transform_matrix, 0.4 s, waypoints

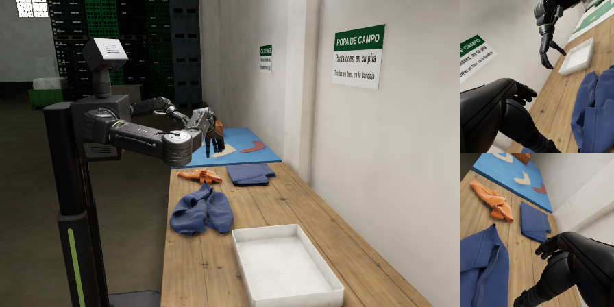R 480 3 1082, 0 0 -100, 53 85 0, 70, tips 13 -3 105, 18 79 106, 3 80 105, -11 79 102, -23 81 89. L 359 277 1121, 24 -25 -94, -67 66 -34, 81, tips 13 10 103, 18 -89 104, 3 -90 105, -11 -90 102, -24 -88 86. Base. Camera 363 -1360 1470, 14 95 -28, 99 -15 -1
right matrix: -0.849 0.529 0.002 0.480 0.529 0.849 -0.001 0.003 -0.002 0.000 -1.000 1.082; gripper: 0.070; thumb: 0.013 -0.003 0.105; index: 0.018 0.079 0.106; middle: 0.003 0.080 0.105; ring: -0.011 0.079 0.102; little: -0.023 0.081 0.089
left matrix: -0.702 -0.670 0.241 0.359 -0.712 0.657 -0.247 0.277 0.007 -0.345 -0.939 1.121; gripper: 0.081; thumb: 0.013 0.010 0.103; index: 0.018 -0.089 0.104; middle: 0.003 -0.090 0.105; ring: -0.011 -0.090 0.102; little: -0.024 -0.088 0.086
base: 0.000 0.000 0.000

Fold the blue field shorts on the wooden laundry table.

right matrix: -0.909 0.417 0.005 0.464 0.417 0.909 0.000 0.041 -0.004 0.002 -1.000 1.040; gripper: 0.066; thumb: 0.013 0.000 0.105; middle: 0.003 0.078 0.105; ring: -0.011 0.078 0.102; little: -0.023 0.080 0.090
left matrix: -0.702 -0.670 0.241 0.359 -0.712 0.658 -0.246 0.277 0.007 -0.344 -0.939 1.121
